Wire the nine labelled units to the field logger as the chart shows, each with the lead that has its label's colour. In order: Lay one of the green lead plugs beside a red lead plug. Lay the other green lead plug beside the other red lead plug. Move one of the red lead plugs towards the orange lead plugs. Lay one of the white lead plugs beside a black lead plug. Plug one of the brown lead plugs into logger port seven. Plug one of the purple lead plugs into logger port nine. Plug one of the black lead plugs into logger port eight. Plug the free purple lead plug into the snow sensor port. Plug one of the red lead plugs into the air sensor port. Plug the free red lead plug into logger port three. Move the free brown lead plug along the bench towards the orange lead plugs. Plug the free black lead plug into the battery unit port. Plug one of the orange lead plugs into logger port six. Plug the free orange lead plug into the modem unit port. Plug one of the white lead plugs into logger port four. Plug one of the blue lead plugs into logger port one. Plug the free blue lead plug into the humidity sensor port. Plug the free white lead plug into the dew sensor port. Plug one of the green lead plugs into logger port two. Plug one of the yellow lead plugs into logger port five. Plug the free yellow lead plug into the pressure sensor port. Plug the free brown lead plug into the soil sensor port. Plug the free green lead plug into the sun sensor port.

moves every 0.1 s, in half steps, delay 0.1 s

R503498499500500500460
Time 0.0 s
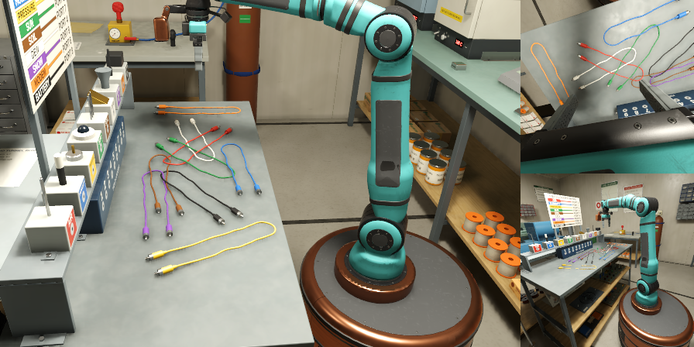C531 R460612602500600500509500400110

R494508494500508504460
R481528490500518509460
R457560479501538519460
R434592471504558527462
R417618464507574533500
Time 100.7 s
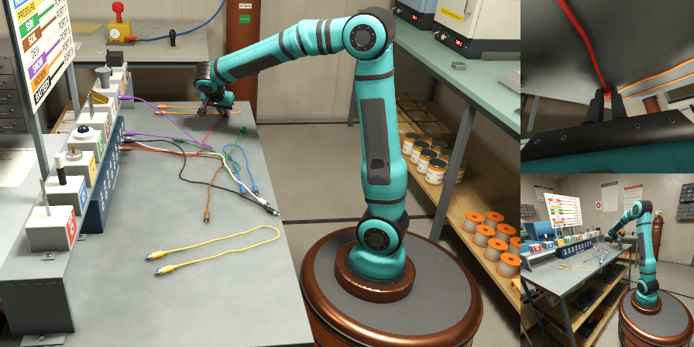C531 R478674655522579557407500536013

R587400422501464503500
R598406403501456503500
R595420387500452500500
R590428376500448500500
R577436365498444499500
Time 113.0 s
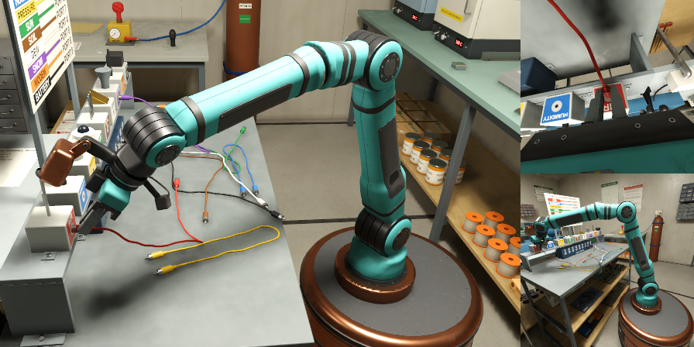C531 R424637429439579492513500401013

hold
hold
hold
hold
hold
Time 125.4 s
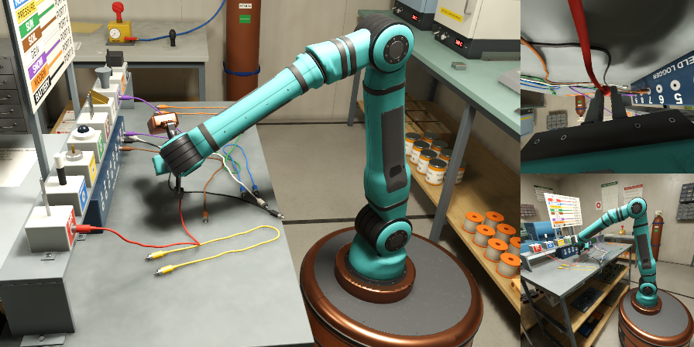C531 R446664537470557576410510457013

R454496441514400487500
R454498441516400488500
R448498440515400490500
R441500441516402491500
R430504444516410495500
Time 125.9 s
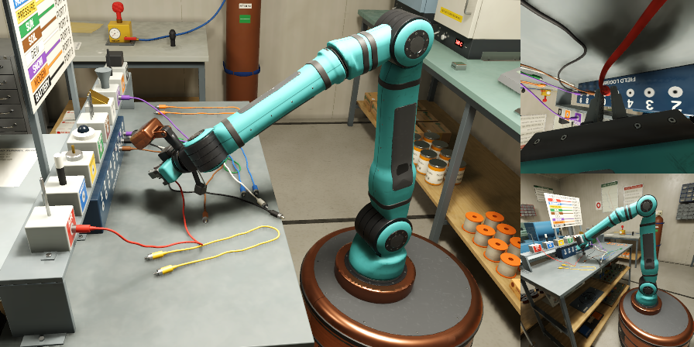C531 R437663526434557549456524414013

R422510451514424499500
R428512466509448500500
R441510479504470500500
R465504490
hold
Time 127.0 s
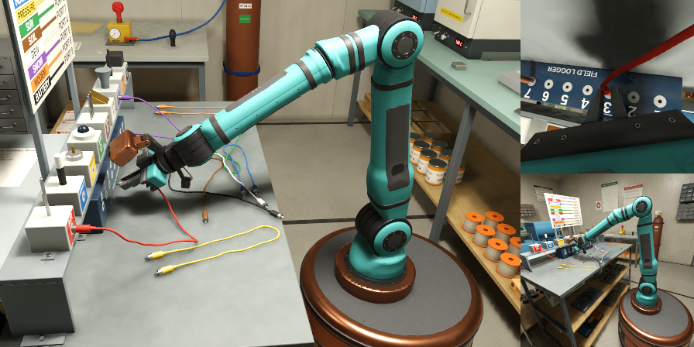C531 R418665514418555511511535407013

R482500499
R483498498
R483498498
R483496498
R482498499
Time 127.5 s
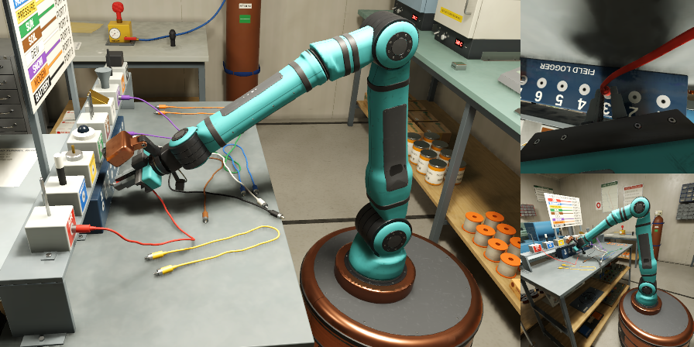C531 R414665514415553509511534407013

R478498499
R476498498
R478498499
hold
hold
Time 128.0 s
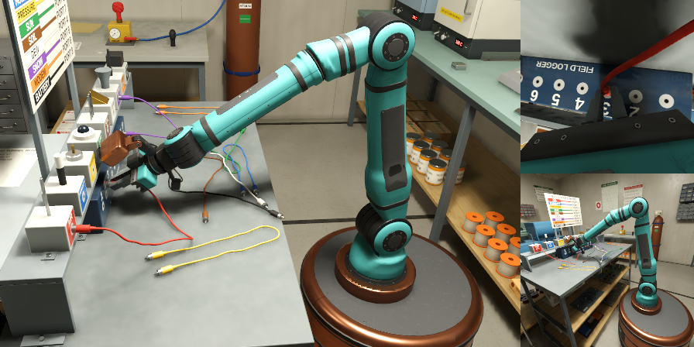C531 R412665513416554510511534407013

R488498501
R496498500
R499498502
R504498502
hold
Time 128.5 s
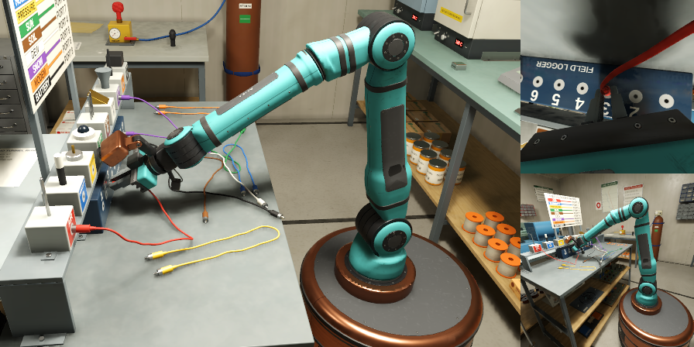C531 R412665513416553509511534407013

hold
hold
R504498502
R504498502500500500517
hold
hold
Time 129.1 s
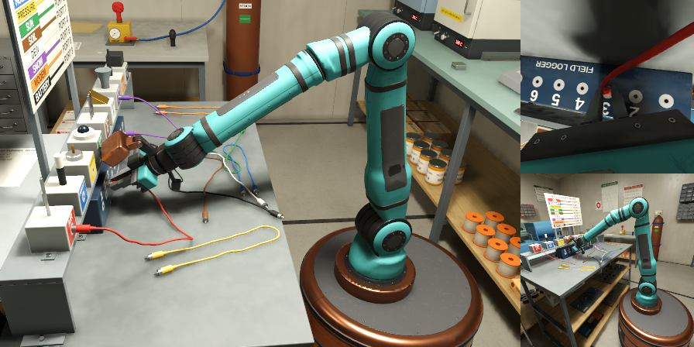C531 R412665513416553509511534407026

hold
R504498500
R513492500
R528486499
R548472496
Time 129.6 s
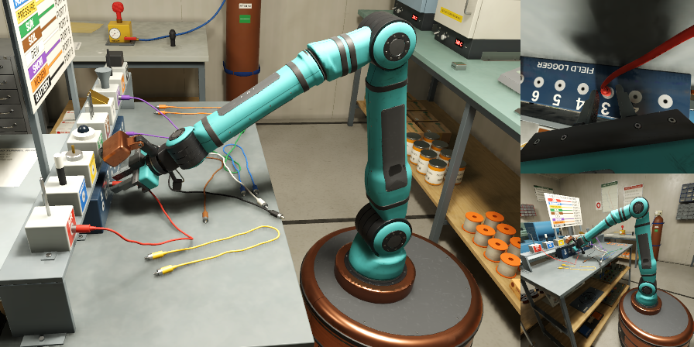C531 R413665514416553509511534407030

R565462494498502499500
R577454492499506497500
R583450493498510495500
R589448491499516490500
R593444488496524486500
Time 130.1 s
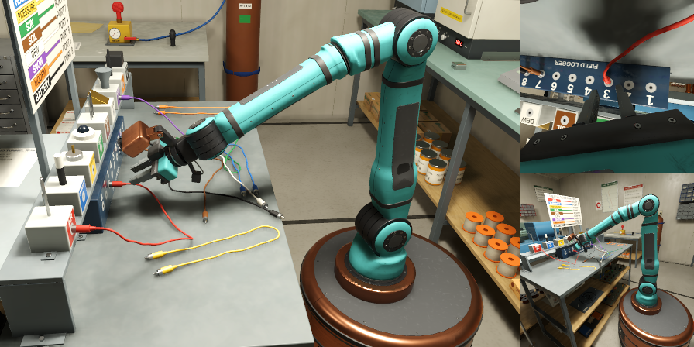C531 R426658512416554511509534406030

R599442485491542475500
R602442480485560465500
R596452477479574455500
R584466475474582452500
R571482477468584453500
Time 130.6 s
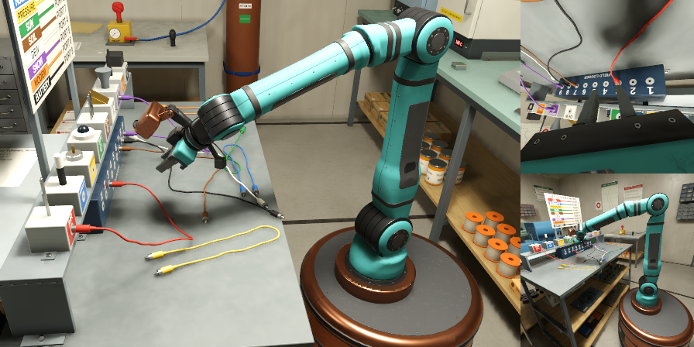C531 R448646509439572533480526406030

R561494479465584456500
R557504478458584459500
R553512478454584464500
R550522479449584468500
R550532479446582473500
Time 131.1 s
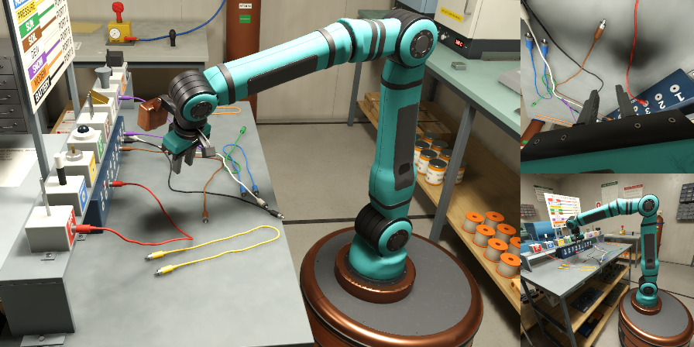C531 R461646504486594531433514427030

R550544479442580480500
R551554477441580487500
R545566479445572493500
R539576482452562497500
R527572487469542499500
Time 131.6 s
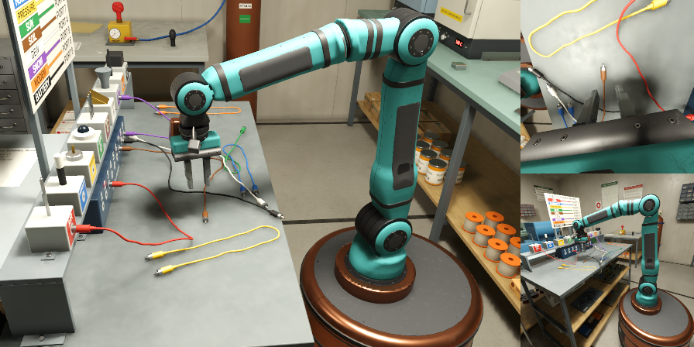C531 R471657499505600491404502471030

R515558492481524501500
R506534497
hold
hold
R502498501500500500500
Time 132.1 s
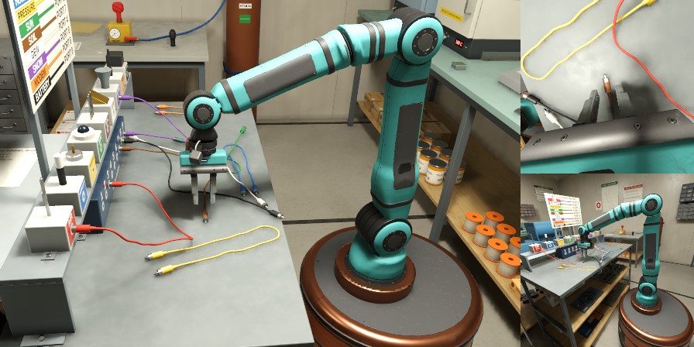C531 R473667497503598479401500485030

hold
R502500501
R502514501
R502530501502502501500
R503546499
R503550499503502499500
R503544499503502499500
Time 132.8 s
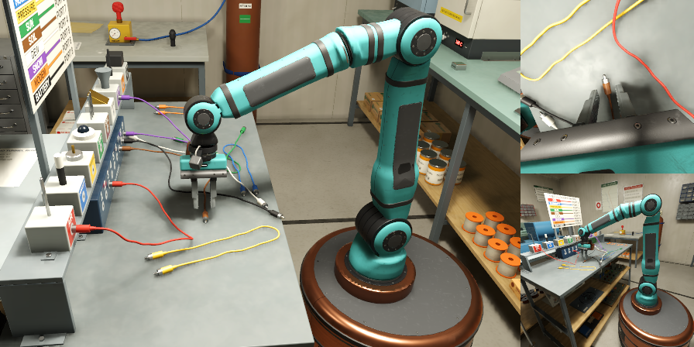C531 R473670497503598480401500486030

R502532501
R502518501
R502506501500500500469
R502500501
hold
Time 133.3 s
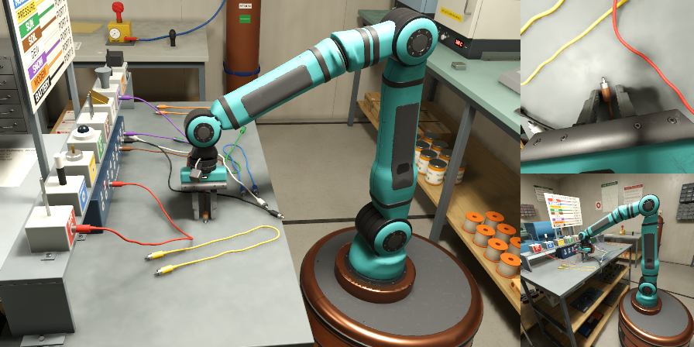C531 R474678497503598481401500487030

hold
hold
hold
R502494501
R505476507499496502500
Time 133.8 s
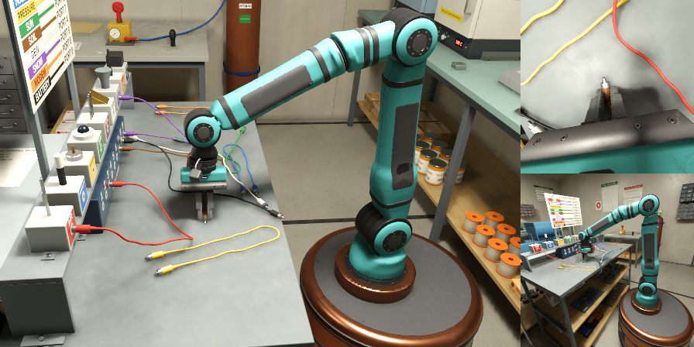C531 R474678497503598481401501487013

R513452518499488502500
R530420546500472500500
R547398573500456500500
R558388599500440500500
R565388616500432500500
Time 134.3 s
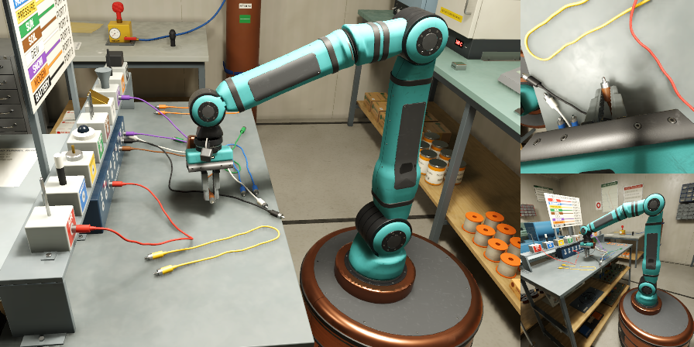C531 R478665505506598481405500470013

R566396631503426499500
R564404639503424499500
R558412645503422499500
R553420651501420498500
R546428659501420498500
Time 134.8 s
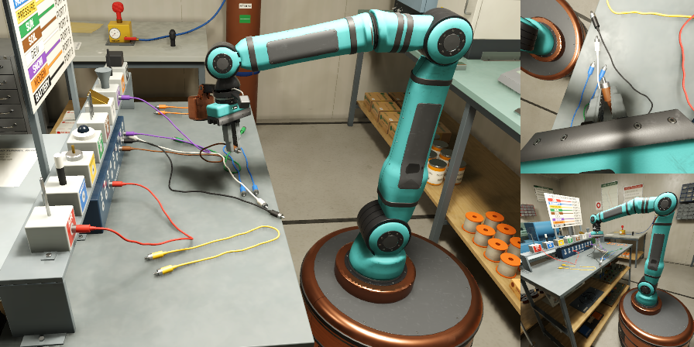C531 R491645533514598487434499425013

R538438666501420498500
R531450671503420499500
R522462675502418501500
R511478678502418501500
R501494680503416499500
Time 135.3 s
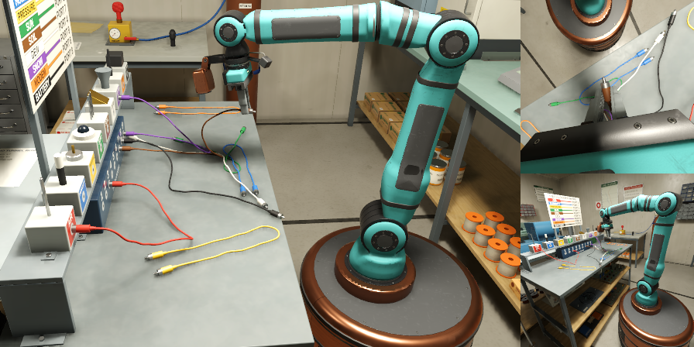C531 R497634565519598495481499402013

R488512678503416499500
R480528676503416499500
R472542674503418499500
R468554669502420501500
R464566664502420501500
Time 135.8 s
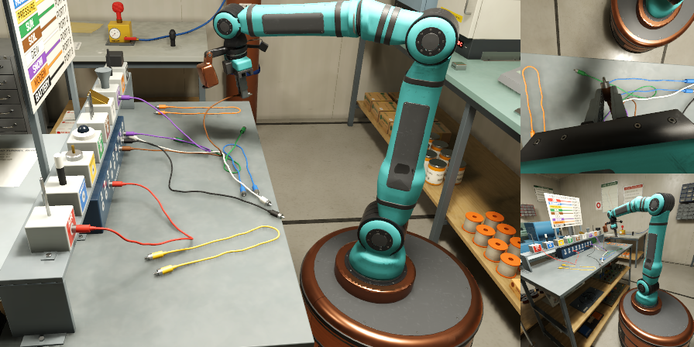C531 R494637605517598508546499411013

R462576659502422501500
R463588653504422502500
R464596647504422502500
R466604636502426501500
R470610623502430501500
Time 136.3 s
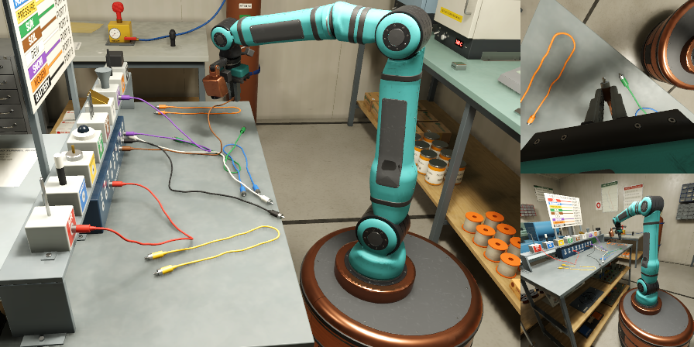C531 R486655638509598516587500450013

R476608599502442501500
R484598573502456501500
R491576543502472501500
R493556521
R498532508502494501500
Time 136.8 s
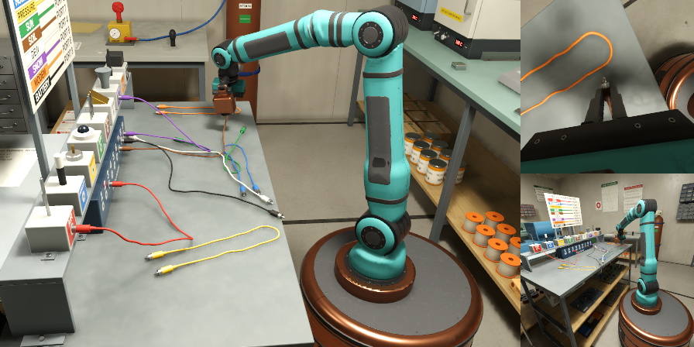C531 R481675655503598518599500483013

hold
hold
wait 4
R502496496
hold
hold
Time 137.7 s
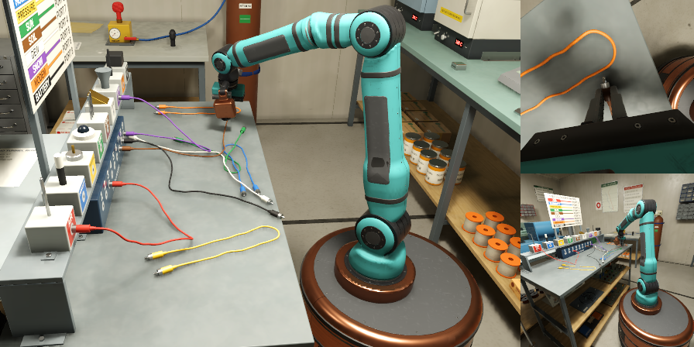C531 R481678656503598519599500485013

hold
hold
R503498499500500500512
hold
hold
hold
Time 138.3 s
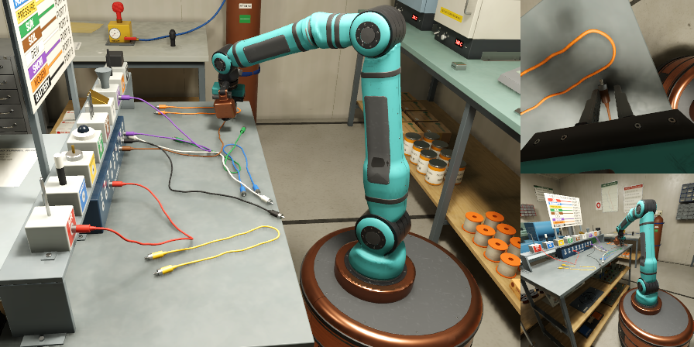C531 R481678656503598519599500485025

R504486497500500500506
R507466495
R525438486499498502500
R554416472497496501500
R580412443490490501500
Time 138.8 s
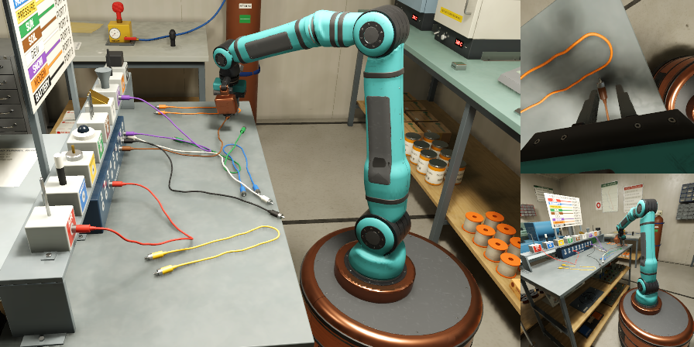C531 R483672655503598518599500485031

R592424409486482501500
R586446378479476500500
R571464354475470500500
R553478342473468499500
R541484336471466498500
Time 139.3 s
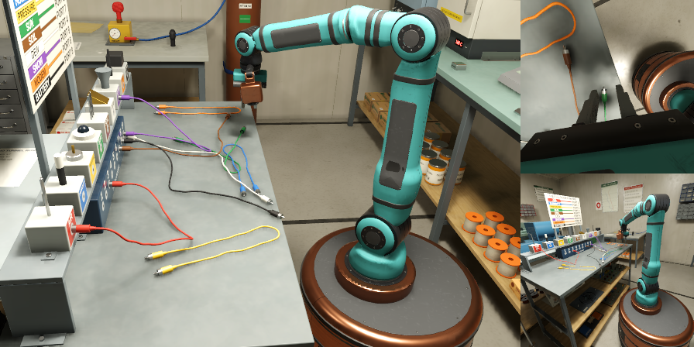C531 R500659633500600507600500501031

R534490332470466497500
R528492329469466495500
R524494329469466495500
R522494328470466493500
R520496327471464491500
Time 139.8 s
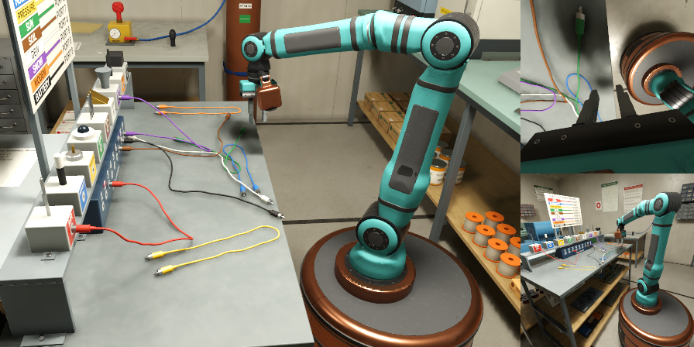C531 R507657598504599486597500525031

R520496327470464488500
R519496329470464488500
R519496329471466487500
R519498329471466487500
R519498329472466485500
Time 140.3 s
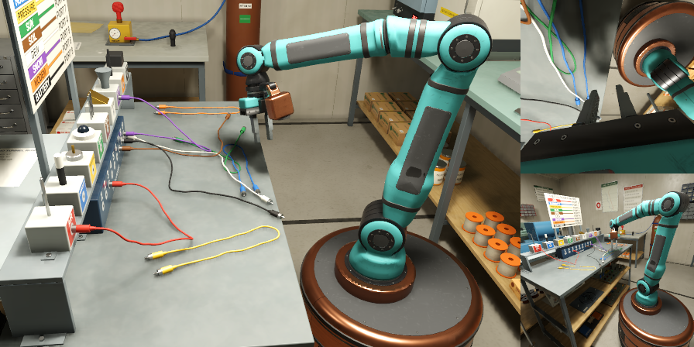C531 R511657562517594470587499549031

R519500329473466483500
R519502329474464481500
R519508329476464481500
R520512331477466479500
R521520343479470480500
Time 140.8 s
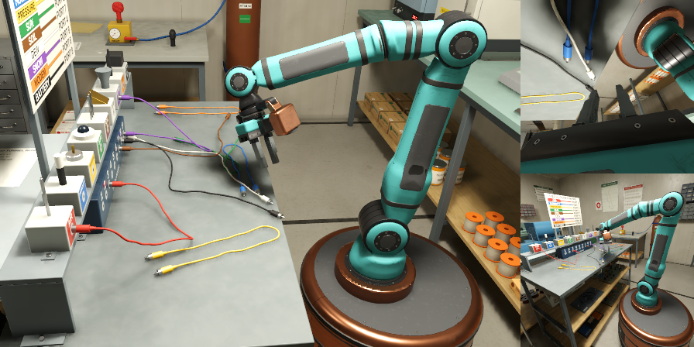C531 R516658527538584462572499570031

R518528362481474481500
R513536396485480485500
R509538432491486491500
R506532464
R504518484496498498500
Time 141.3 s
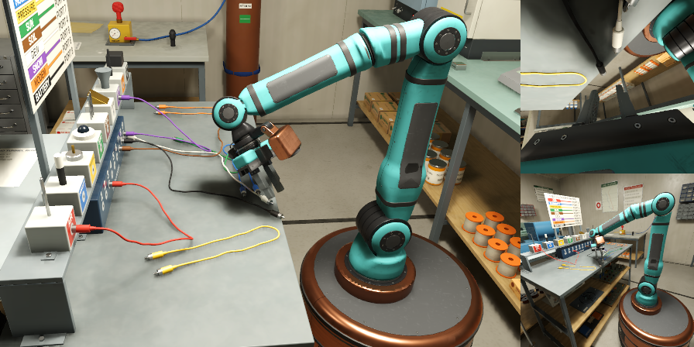C531 R519663504553576461560499580031

hold
hold
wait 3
R501500503
hold
hold
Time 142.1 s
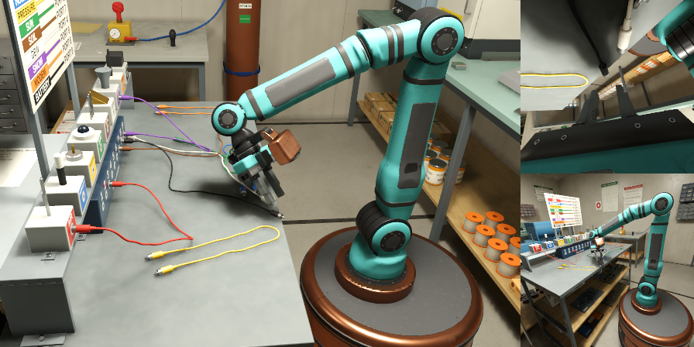C531 R519666502554574461559500581031

hold
R502514501502500501500
R502530501
R503548499503502504500
R503552499
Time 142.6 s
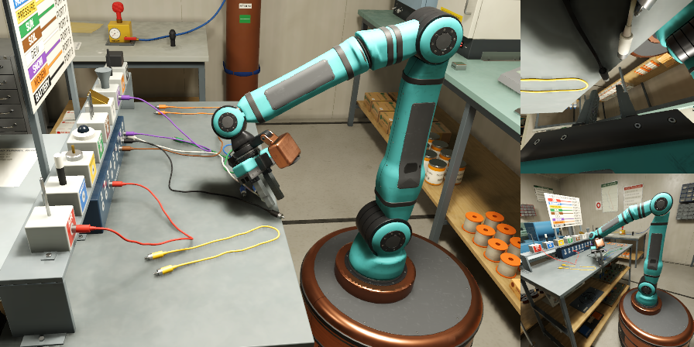C531 R519669502554575461559500581031

R504546500
R502534501
R502518501
R502506501500500500469
hold
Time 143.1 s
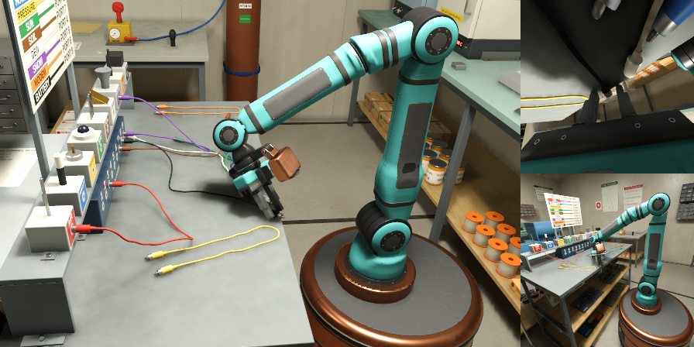C531 R519677502553576461560500580031

R502498501
hold
R501494503
R499476506501506503500
R496452516501518503500
R488422539500542500500
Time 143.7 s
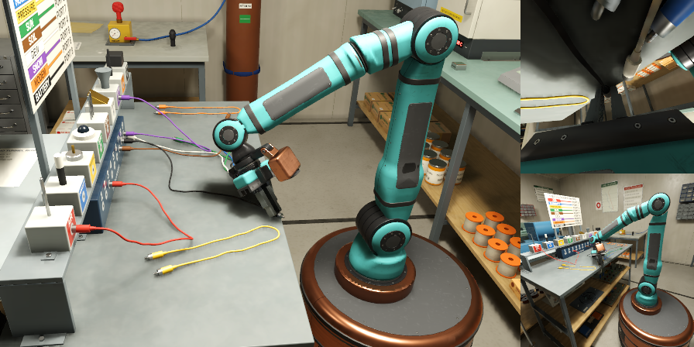C531 R519677502552576461560500580013

R479402564500564500500
R471394587500584500500
R468396598499594502500
R464404605500598500500
R463410612500600500500
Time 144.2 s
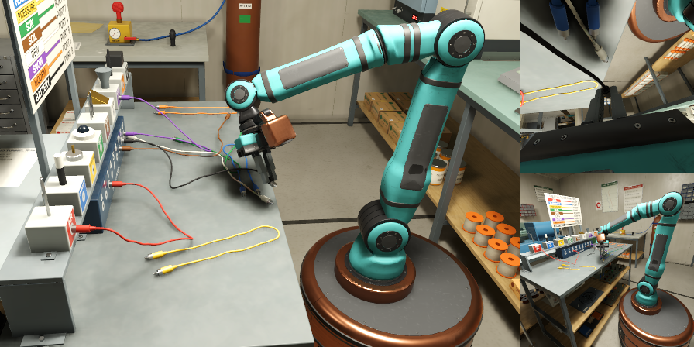C531 R514658515529576442589500545013

R459416619502600501500
R459420628502600501500
R456426637502600501500
R451430646502598501500
R447438653502594501500
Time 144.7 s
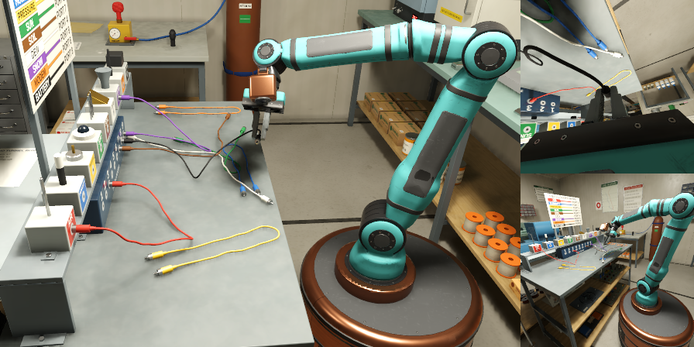C531 R505640541484576437597499474013

R442444658502590501500
R438456662502582501500
R433464662502576501500
R427474661504566502500
R421480660504558502500
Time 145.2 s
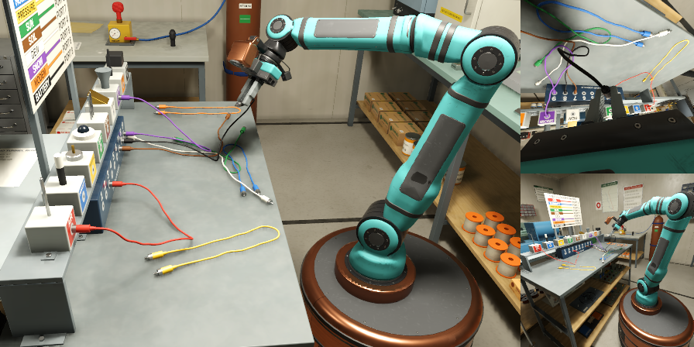C531 R494629570452576456566499425013

R416488657504550502500
R410494654502544501500
R404502648502538501500
R399506646502534501500
R393512640502528501500
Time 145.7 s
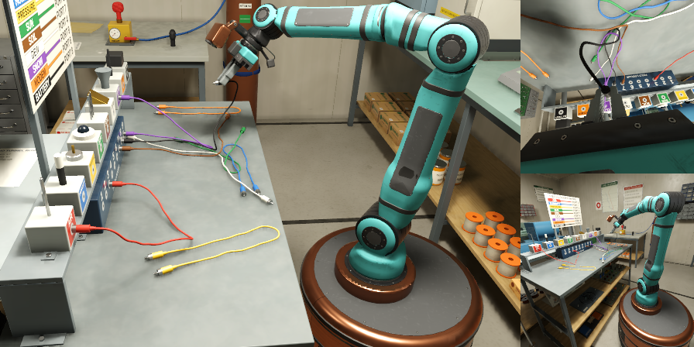C531 R474626606438576480530499405013

R387514634502522501500
R377520623502518501500
R365522611502514501500
R355526592
R346528576503504499500
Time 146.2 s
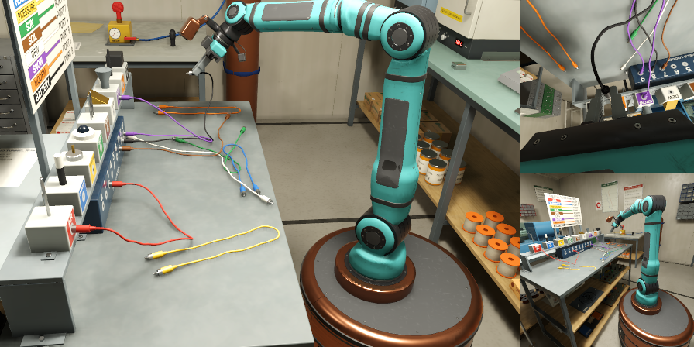C531 R453629631436576490515499401013

R340530561
R339528550
R350522535
R366514521
R396508508
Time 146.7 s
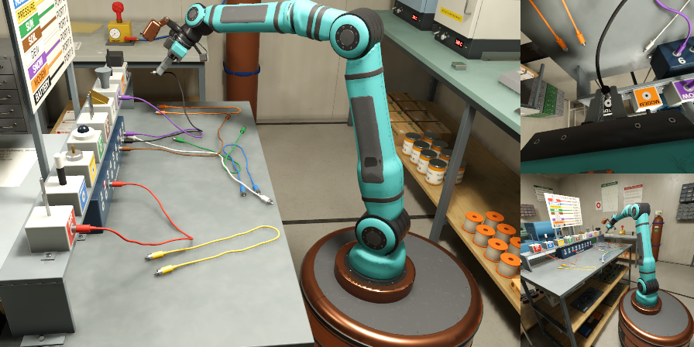C531 R417635647436577492512500401013

R428502500
R461498497
hold
hold
hold
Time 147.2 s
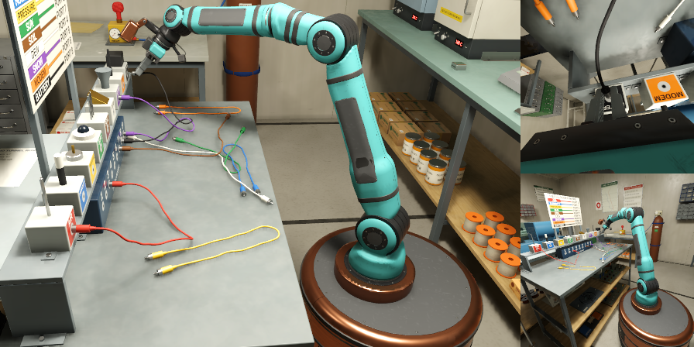C531 R402637648436576493512500401013

hold
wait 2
R503496495
hold
hold
R503496499
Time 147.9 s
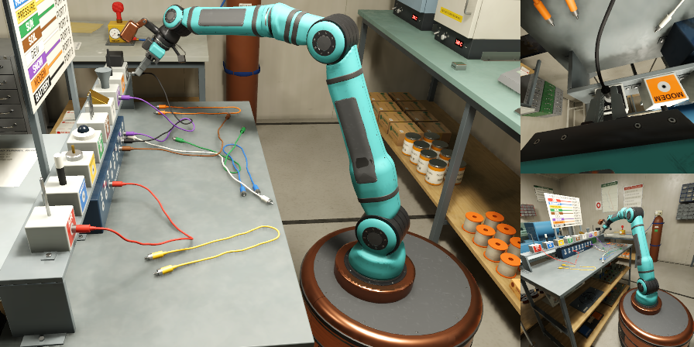C531 R401637648436576493512500401013

hold
hold
R503500499499500502500
R500500500498502504500
R496500500
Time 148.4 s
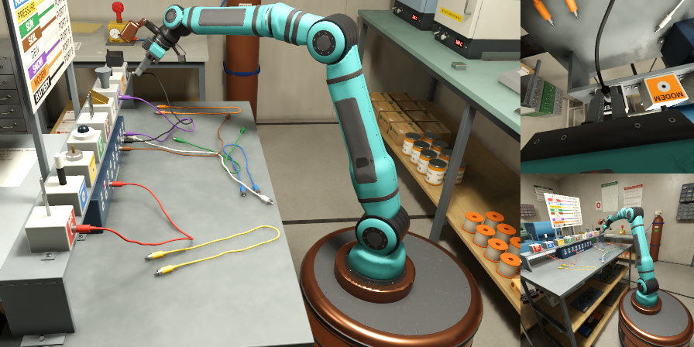C531 R401637648436576492512500401013

R492498498
R488498496501500503500
R484498496
R484496496
R481496497
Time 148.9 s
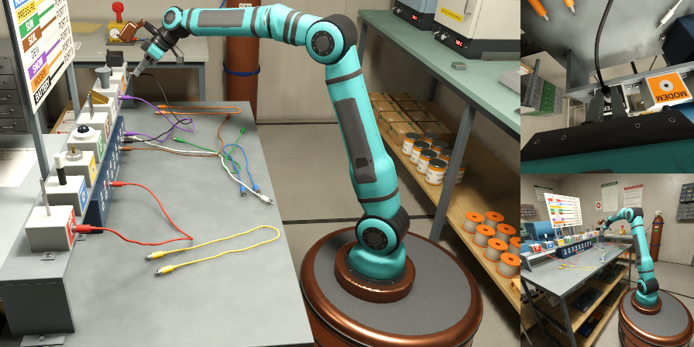C531 R399637648434575492511500401013

R480496496
R475496496
hold
R484498496
hold
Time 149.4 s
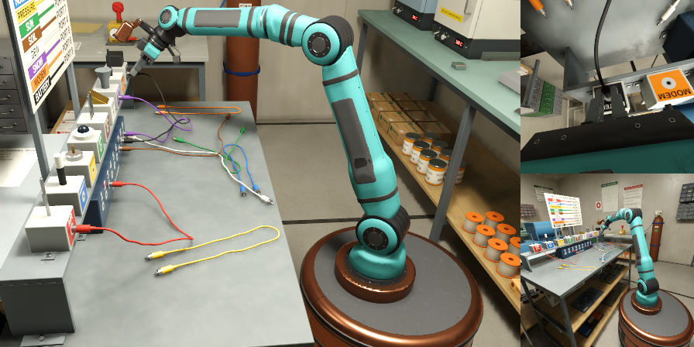C531 R397637648436576492511499401013

hold
R490498497
R496498498
R501498498
R503498499
R504498497
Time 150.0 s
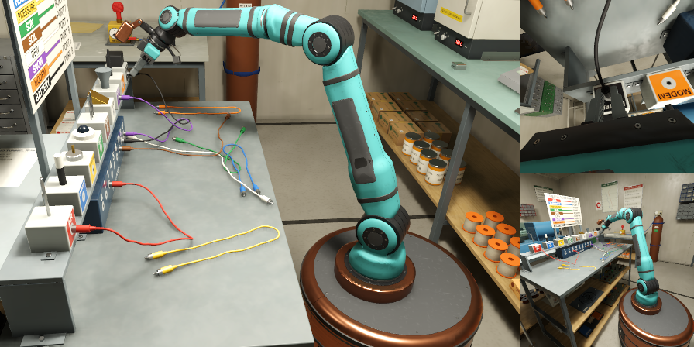C531 R397637647435575493511500401013

hold
hold
hold
R502496496500498500518
hold
hold
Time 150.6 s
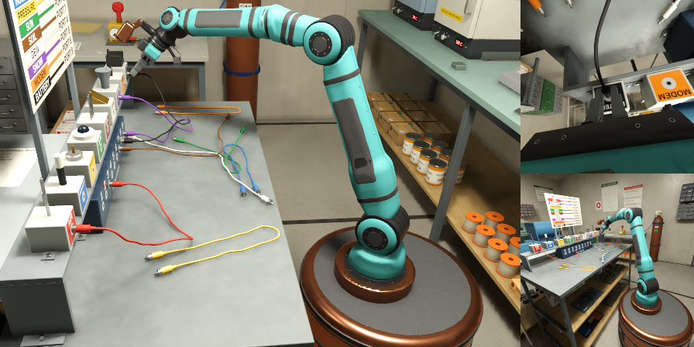C531 R397637647434575493511500401017

R503496499
R507494499
R524484502
R546474507
R585476519500500509500
R616494533499500515500
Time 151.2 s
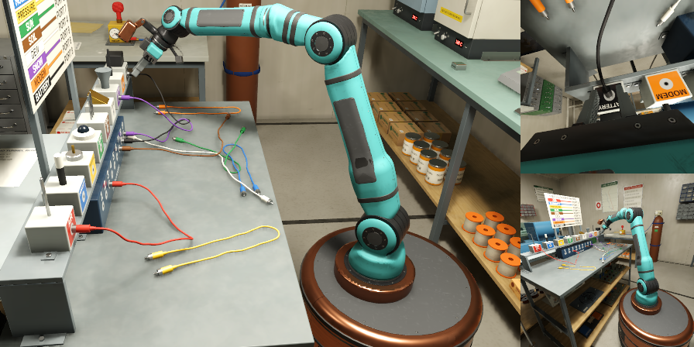C531 R400636648434575492512500401031

R627538546497498526500
R614576550496498529500
R557614542496498528500
R500628525498498521500
R467618510
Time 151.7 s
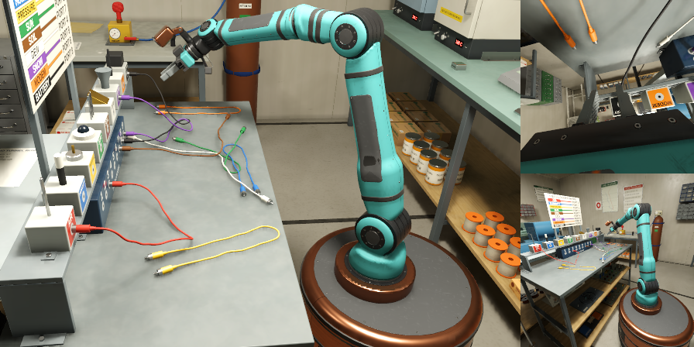C531 R422645657422562490513500401031

R466594500
R483560498
R495536497
R499520497
R501506498
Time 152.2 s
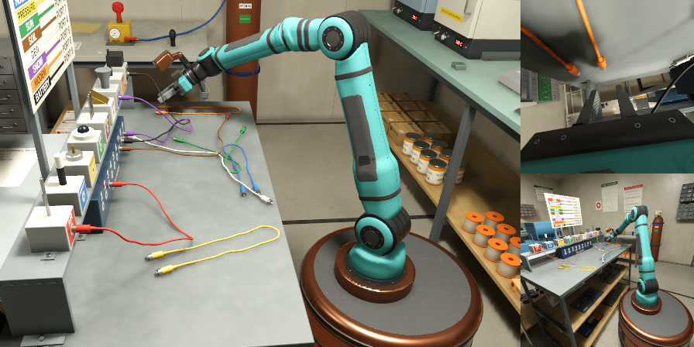C531 R417664658419558489514500401031

hold
hold
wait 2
R501512498
R499528497
R499546497
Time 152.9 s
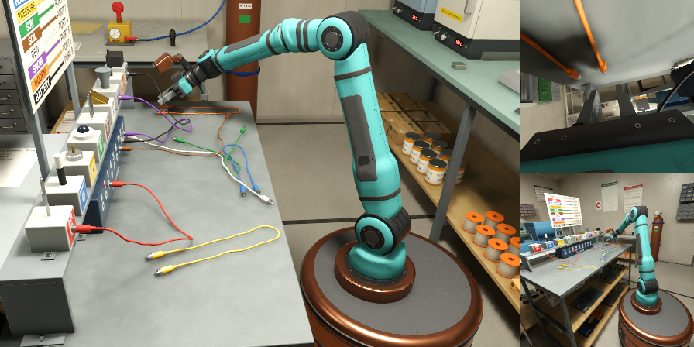C531 R417666658420558489514500401031

R499550497
R501544498
R501532498
R501516498
R503506499500500500469
